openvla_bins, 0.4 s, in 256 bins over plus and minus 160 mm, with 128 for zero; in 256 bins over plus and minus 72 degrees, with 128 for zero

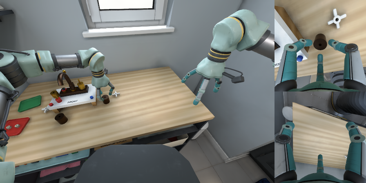R 277 -7 454, 0 73 69, -100 1 -1, 142, tips 0 -82 147, 71 41 147, -71 41 147. L -205 21 623, -3 73 69, 92 -24 30, 52, tips 0 34 147, 29 -17 146, -30 -17 147. Base. Camera 510, 0 -72 -69

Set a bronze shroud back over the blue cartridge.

128 128 128 128 128 128 255 128 128 128 128 128 128 128 128 128 128 139 139 128 128 128 75 128 123 128 125 130 128 132 130 128 128 128 128
